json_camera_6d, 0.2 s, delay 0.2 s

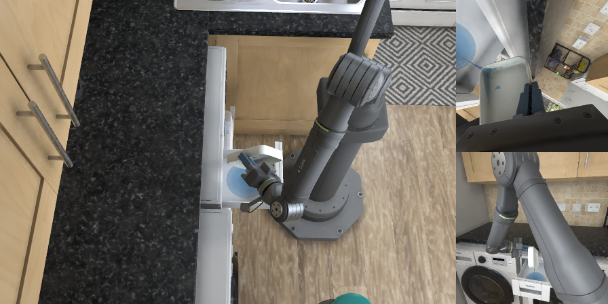R 48 17 1529, -50 -61 62, -66 -21 -73, 4. Camera 1427, 1 -44 -90
{"arm": {"position": [0.048, 0.017, 1.529], "rotation": [-0.570, 0.767, 0.296, -0.656, -0.207, -0.726], "gripper": 0.004}}

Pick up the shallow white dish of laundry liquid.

{"arm": {"position": [0.050, 0.030, 1.525], "rotation": [-0.557, 0.741, 0.375, -0.645, -0.102, -0.757], "gripper": 0.000}}
